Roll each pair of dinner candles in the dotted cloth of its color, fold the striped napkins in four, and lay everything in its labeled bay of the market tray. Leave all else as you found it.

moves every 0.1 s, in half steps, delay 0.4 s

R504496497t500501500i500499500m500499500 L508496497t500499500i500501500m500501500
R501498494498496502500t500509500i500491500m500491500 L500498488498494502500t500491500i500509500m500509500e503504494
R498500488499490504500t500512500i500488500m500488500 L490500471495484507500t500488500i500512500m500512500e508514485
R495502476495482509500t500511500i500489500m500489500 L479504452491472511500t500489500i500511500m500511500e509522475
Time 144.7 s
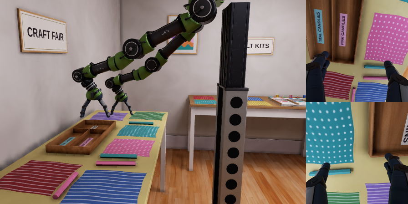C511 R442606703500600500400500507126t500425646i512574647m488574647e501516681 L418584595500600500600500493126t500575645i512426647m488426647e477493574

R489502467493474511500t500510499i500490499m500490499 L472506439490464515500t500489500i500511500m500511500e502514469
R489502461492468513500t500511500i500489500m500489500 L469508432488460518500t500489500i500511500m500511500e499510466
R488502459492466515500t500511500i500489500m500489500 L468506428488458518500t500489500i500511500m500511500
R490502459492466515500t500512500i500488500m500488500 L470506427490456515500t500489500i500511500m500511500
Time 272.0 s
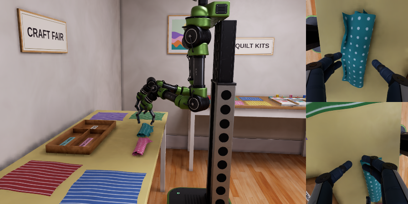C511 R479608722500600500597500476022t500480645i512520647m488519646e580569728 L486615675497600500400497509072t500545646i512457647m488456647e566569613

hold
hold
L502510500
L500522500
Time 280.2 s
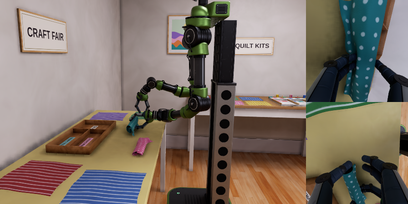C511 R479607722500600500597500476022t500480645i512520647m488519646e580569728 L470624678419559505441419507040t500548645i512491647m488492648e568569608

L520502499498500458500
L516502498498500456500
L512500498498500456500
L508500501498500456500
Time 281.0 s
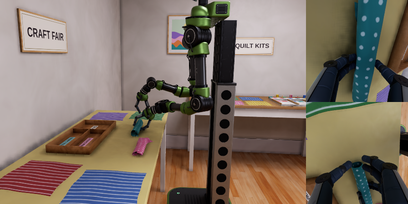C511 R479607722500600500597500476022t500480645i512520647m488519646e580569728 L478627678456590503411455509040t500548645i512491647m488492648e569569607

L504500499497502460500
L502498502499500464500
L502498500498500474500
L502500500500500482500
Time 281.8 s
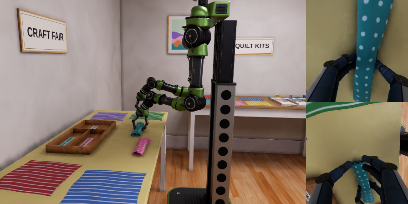C511 R479607722500600500597500476022t500480645i512520647m488519646e580569728 L479627678497600500401497510040t500549645i512491647m488492648e562569616

Lt500487500i500507497m500508496
Lt500488500i500493500m500493499
Lt500489500i500477500m500478499
Li500476500m500474499
Lt500495500i500476499m500475498
Lt500497500i500487499m500486499
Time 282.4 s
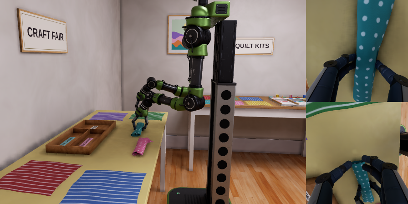C511 R479607722500600500597500476022t500480645i512520647m488519646e580569728 L480628678500600500401500510040t500549645i512491647m488492648e561569618

Li500495499m500495499
Lt500499501
Lm500501500
hold
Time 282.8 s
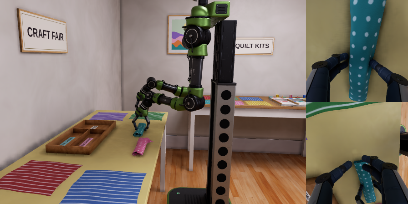C511 R479607722500600500597500476022t500480645i512520647m488519646e580569728 L480627678500600500401500510053t500538645i512468647m488468647e561569618

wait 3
L504500497
Lt500500499
hold
hold
R498498498 L500480500
R491498495 L496458499
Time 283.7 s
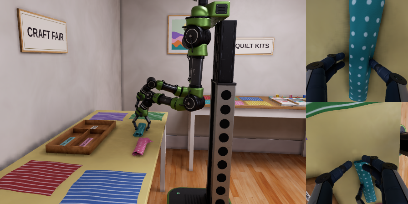C511 R479607722500600500597500476022t500480645i512520647m488519646e580569728 L480627678500600500401500510057t500538646i512463646m488463646e561569617

R481498493 L483432494
R468498488 L466420485
R453496484500498500500 L439430470500498500500
R443496480 L417450457
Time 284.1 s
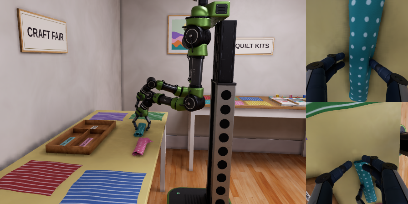C511 R479607722500600500597500476022t500480645i512520647m488519646e579569728 L480626678500600500401500510058t500538645i512463646m488463646e561569617

R432496475 L404470449500496500500
R425496472500498500500 L400476445
R421496470 L400476445
R422494472500496502500 L402476447498498500500
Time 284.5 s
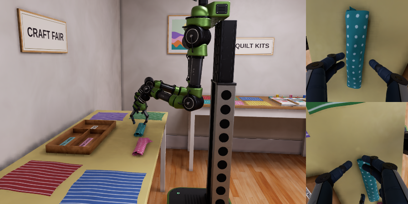C511 R474607720500600500597500477022t500480645i512520647m488519646e574569727 L474615675500600501401500510058t500538645i512463646m488463646e559569619

R428494474 L408478450
R436494478 L419480457
R453496482500498500500 L441484466500498502500
R470496488 L461488477
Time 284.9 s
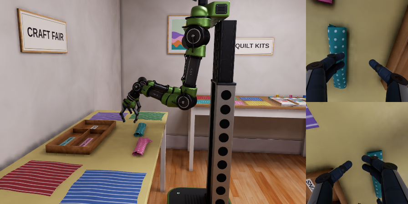C511 R459607715501600500598499478022t500480645i512520647m488519646e558569724 L455610665500600501400500508058t500538645i512463646m488463646e546568624

R485498494 L482494488
hold
R500498500
L502498500
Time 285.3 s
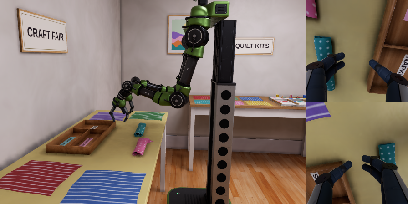C511 R448606711500600500598500479022t500480645i512520647m488519646e548567723 L441607658500600500400500507058t500538645i512463646m488463646e538566626

hold
hold
hold
hold
